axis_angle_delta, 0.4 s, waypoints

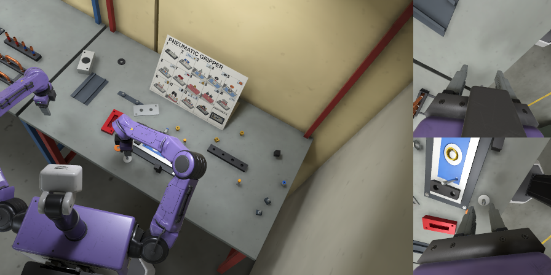R 467 -33 100, 0 -1 -100, -97 -23 0, 31. L 600 360 83, 0 0 -100, -99 -11 0, 65. Base. Camera -160 -290 1547, 47 -4 -88, 17 -98 13

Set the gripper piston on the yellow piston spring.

right position: -0.6 0.8 -7.2; rotation: 0.36 0.02 0.93 1.3
left position: 0.0 0.0 0.0
base: 0.0 0.0 0.0
